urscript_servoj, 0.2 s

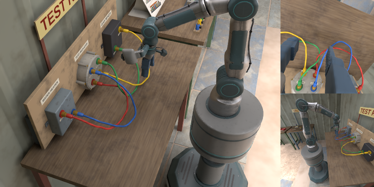R joints -10 -1 121 7 55 7, 418 92 227, 6 11 -99, 0 99 11, 70. Torso joints 130. Base. Camera 58 1132 1259, 24 -64 -73, -94 -34 0
servoj([-0.1756, -0.0190, 2.1141, 0.1145, 0.9675, 0.1140])
rq_move(57)
set_torso([0.130])
set_base([0.000, 0.000, 0.0000])

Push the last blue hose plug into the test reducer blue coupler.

halt
